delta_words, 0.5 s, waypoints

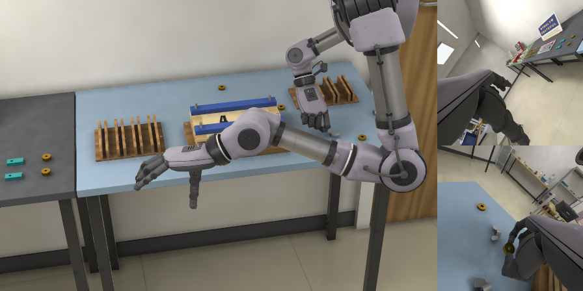R 257 1243 1779, 0 100 0, 35 0 -94, 9, tips 15 29 108, 22 62 109, 5 44 67, -11 40 59, -27 38 54. L -134 954 1149, -41 89 -22, 90 36 -23, 96, tips 15 12 123, 26 -105 124, 5 -106 125, -16 -106 122, -40 -102 103. Base. Camera 1264, -2 59 81, 100 3 0

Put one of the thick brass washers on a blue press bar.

R left 1 up 5 tipaway 0 close 9t501504499i500497499m500501498r500502498l500501499 L right 0 B500500500
